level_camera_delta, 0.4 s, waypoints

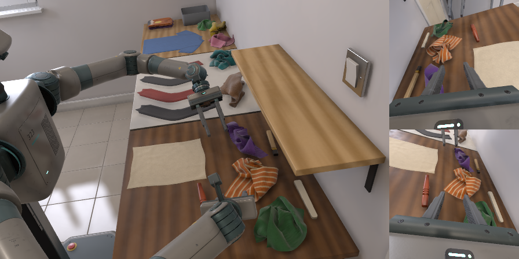R 36 677 633, 14 57 81, 99 -15 -7, 54. L 8 678 974, 24 57 -78, -97 14 -19, 54. Base. Camera 1528, -6 56 82, 99 11 0

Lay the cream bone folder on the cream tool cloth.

R537523524518532514496 L525523511480469510496 B500500500
